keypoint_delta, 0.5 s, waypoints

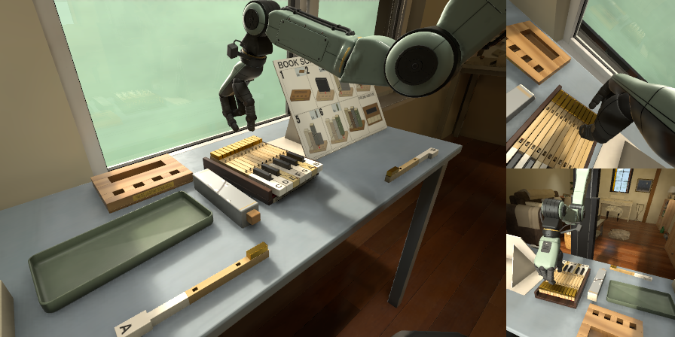R -38 257 726, 17 97 -20, -69 26 68, 26, tips 19 24 149, 19 87 150, 8 52 90, -13 48 79. Base. Camera 373, -2 47 88, 100 3 0

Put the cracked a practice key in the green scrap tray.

R514525539503497494499501501t500500500i499501500m500500500r501500501 B500500500
